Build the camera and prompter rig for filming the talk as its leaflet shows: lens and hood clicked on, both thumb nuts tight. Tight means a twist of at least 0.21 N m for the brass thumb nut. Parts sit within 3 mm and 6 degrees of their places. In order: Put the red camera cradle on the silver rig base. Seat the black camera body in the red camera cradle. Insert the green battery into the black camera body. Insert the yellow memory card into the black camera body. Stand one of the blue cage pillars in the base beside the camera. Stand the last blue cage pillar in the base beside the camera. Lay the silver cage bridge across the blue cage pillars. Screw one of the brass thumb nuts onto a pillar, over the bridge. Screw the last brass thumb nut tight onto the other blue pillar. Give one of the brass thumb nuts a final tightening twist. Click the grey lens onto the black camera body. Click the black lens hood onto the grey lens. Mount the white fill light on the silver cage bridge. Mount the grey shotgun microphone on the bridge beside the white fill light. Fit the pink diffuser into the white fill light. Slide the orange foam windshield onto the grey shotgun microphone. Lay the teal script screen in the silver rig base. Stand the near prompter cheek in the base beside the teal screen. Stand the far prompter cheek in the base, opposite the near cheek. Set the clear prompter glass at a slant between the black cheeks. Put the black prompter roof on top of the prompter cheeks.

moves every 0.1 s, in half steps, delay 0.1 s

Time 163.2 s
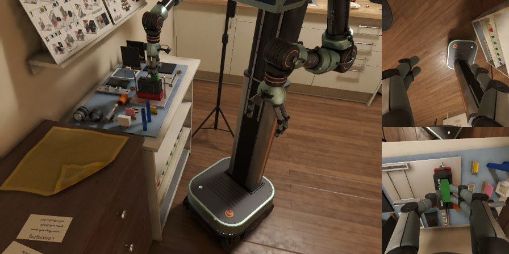C539 R463654539497600497478497402010t500486645i512513647m488514646e501567605 L566633419500600500435500576100t500560646i512442647m488442647e629595463

R500534500
R500530500t500531482i500471485m500472486
R501522498
R502512501499500502500
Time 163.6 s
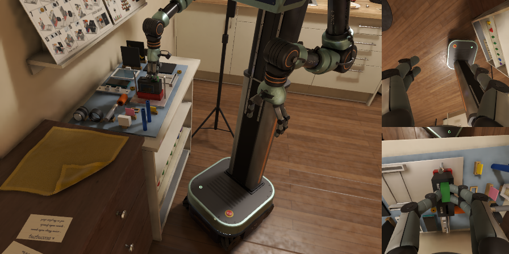C539 R463662539497600497479497402010t500486645i512513647m488514646e509575600 L566633419500600500435500576100t500560646i512442647m488442647e629595463

hold
hold
hold
Rt500517492i500485494m500485494
R502504501t500501500i500499500m500499500
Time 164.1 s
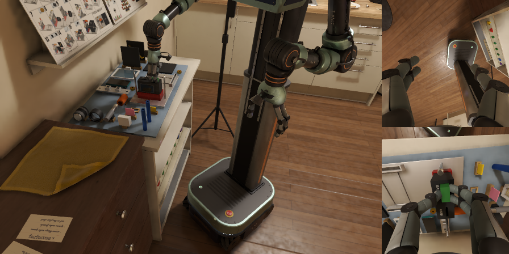C539 R463663539497600497479496402010t500486645i512513647m488514646e509575600 L566634419500600500435500576100t500560646i512442647m488442647e629595463

Rt500498500i500501500m500501500
Rt500497500i500503500m500502500
Rt500496500i500504500m500503499
R500502500t500495500i500506500m500504499
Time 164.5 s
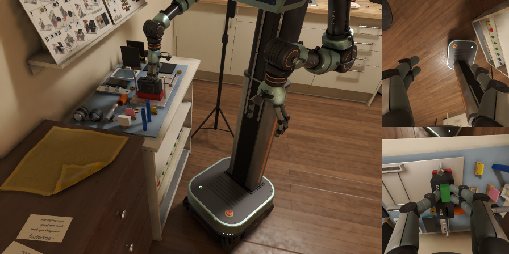C539 R463663539497600497479496402014t500484644i512515647m488516647e509575600 L566634419500600500435500576100t500560646i512442647m488442647e629595463

R502486501t500493501i500507500
R500470500t500496501i500501500m500501500
R493466492t500509498i500491498m500492498
R485470478t500523491i500480493m500482494
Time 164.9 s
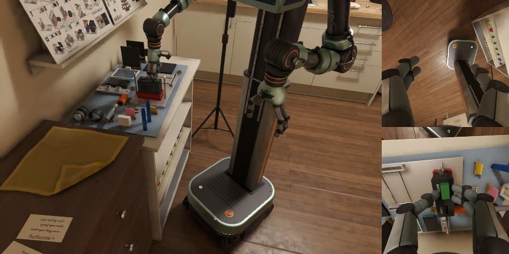C539 R463660539497600497479496402024t500479645i512520647m488520646e507573602 L566634419500600500435500576100t500560646i512442647m488442647e629595463

R473480455498496499500t500503501i500498501m500498501
R464490434497494501500t500505499i500495499m500495499
R461502418499494502500t500490505i500508503m500507503
R460510411499492502500
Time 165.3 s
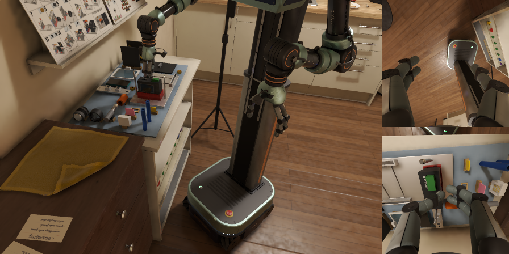C539 R456656528496600495481495402003t500490643i512510645m488510645e506585589 L566633419500600500435500576100t500560646i512442647m488442647e629595463

R460518411499494502500i500506502m500505502
R459522413499496502500t500497501
R460524425
R465524436
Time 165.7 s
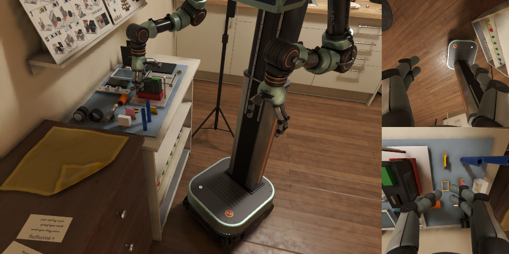C539 R448660511496600494485494401014t500484645i512515646m488515646e507596570 L566633419500600500435500576100t500560646i512442647m488442647e629595463

R474518456
R483510472499500502500
R493502487
hold
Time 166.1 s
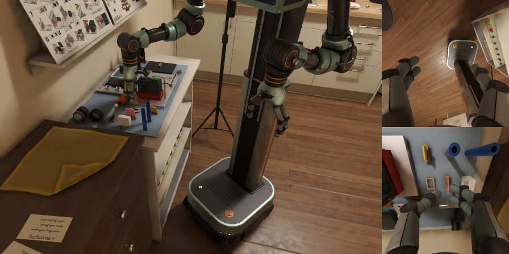C539 R442664501496600495485494401015t500484645i512515647m488515647e504599555 L566634419500600500435500576100t500560646i512442647m488442647e629595463

hold
hold
R501500503 B499500500
B492503498
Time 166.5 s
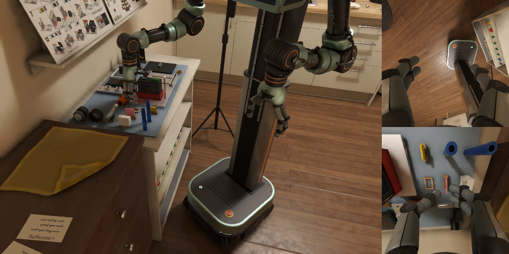C539 R442664500496600494485494401015t500484645i512515647m488515647e505599555 L566634419500600500435500576100t500560646i512442647m488442647e629595463

B479507496
B464512493
B453516490
B446519489
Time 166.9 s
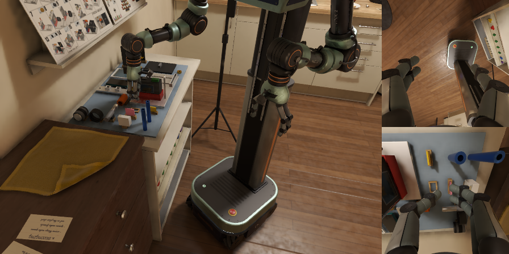C539 R450665506496600494484494402015t500484645i512515647m488515647e519599562 L573634423501600500436500577100t500560646i512442647m488442647e642595468

B447519489
B452516490
R492502493 B463512492
B477508495
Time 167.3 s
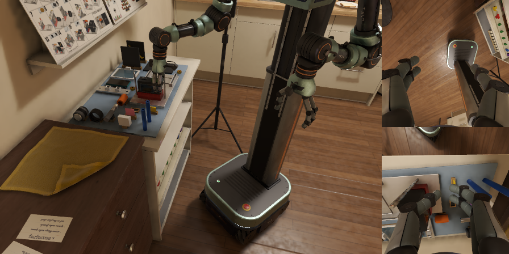C539 R473663518495600494481493402015t500484645i512515647m488515647e536599569 L594633431500600500438500579100t500560646i512442647m488442647e656595472

hold
hold
hold
hold
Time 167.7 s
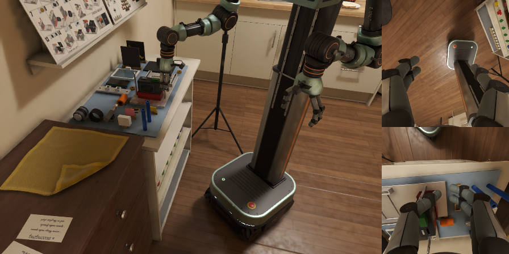C539 R477664521495600494480493402015t500484645i512515647m488515647e542599572 L597633433500600500439500579100t500560646i512442647m488442647e662595473

hold
hold
hold
hold
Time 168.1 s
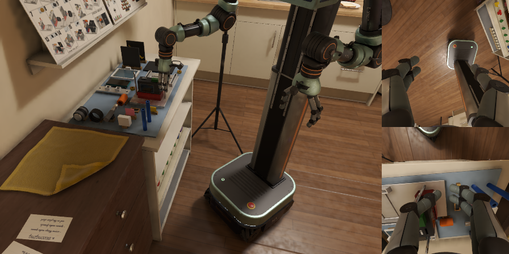C539 R477664521495600494480494402015t500484645i512515647m488515647e542599572 L597633433500600500439500579100t500560646i512442647m488442647e662595474

hold
hold
R491506495
R482514487
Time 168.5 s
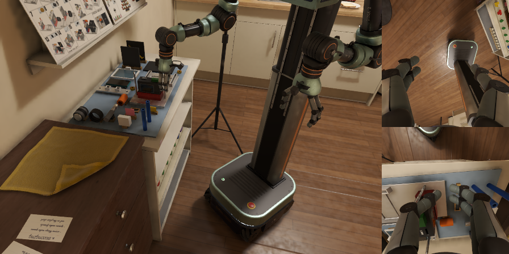C539 R476664520495600495480494402015t500484645i512515647m488515647e542599571 L596634433500600500439500579100t500560646i512442647m488442647e662595473

R467524477500498500500
R456532468
R452532464499498502500
R456526464499496502500
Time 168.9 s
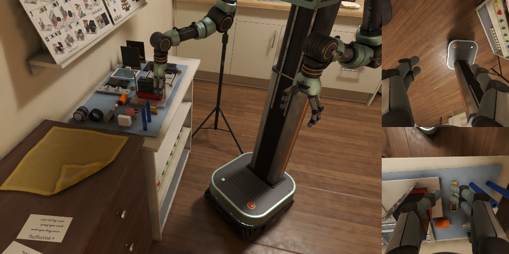C539 R468670515496600494481494402015t500484645i512515647m488515647e534599561 L597633433500600500439500579100t500560646i512442647m488442647e662595474

R472516473
R482508483
R494502494
hold
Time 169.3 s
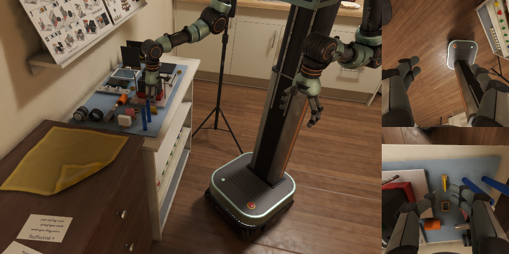C539 R462674510496600494483494402015t500484645i512515647m488515647e530597555 L596634433500600500439500579100t500560646i512442647m488442647e662595474

hold
hold
hold
R502514501
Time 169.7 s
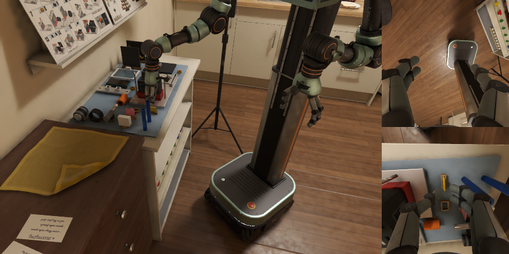C539 R462674509495600494483493402015t500484645i512515647m488515647e530597555 L597634433500600500439500579100t500560646i512442647m488442647e662595474

R503528502
R503534502
R502532501497502501500t500504500i500496500m500496500
R502528501t500505500i500495500m500495500
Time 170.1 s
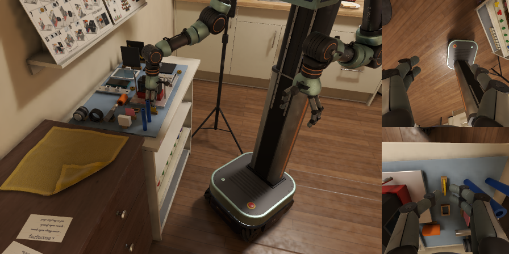C539 R462680509495600494483493402015t500484645i512515647m488515647e529597553 L597634433500600500439500579100t500560646i512442647m488442647e662595474

R502522501500500500500t500505500i500495500m500495500
R502512501t500505500i500495500m500495500
Rt500505500i500495500m500495500
Rt500505500i500495500m500495500
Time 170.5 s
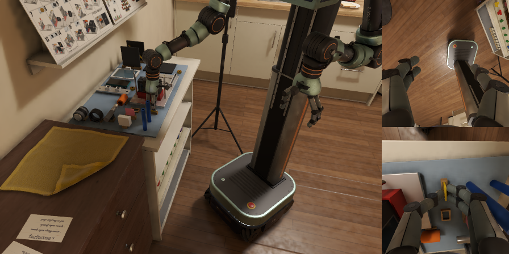C539 R462684509495600493482493402003t500490646i512510647m488509647e528596552 L597634433500600500439500579100t500560646i512442647m488442647e662595474

R502496501t500505498i500495498m500495498
R502488501t500518490i500486493m500486493
R502480501t500529480i500477486m500477486
R499476502t500532477i500475485m500475485
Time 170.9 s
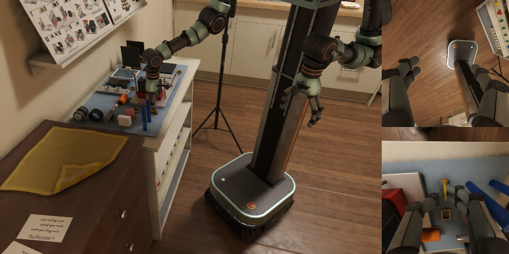C539 R462682509495600494482493402000t500492645i512507646m488507646e529597553 L597634433500600500439500579100t500560646i512442647m488442647e662595474

R499480502i500474485m500474485
R502488501t500531479
hold
hold
